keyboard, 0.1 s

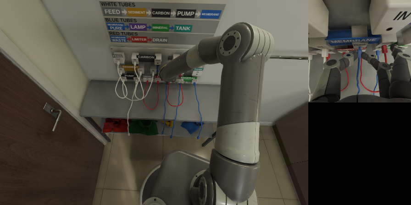R 97 789 671, 9 81 58, 99 0 -16, 7, tips 0 -17 175, 30 96 176, 0 14 178, -30 108 170. Base. Head 22 60. Camera 1769, 0 86 50, 100 0 0

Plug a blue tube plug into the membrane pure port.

> d1 s1 i4 x7
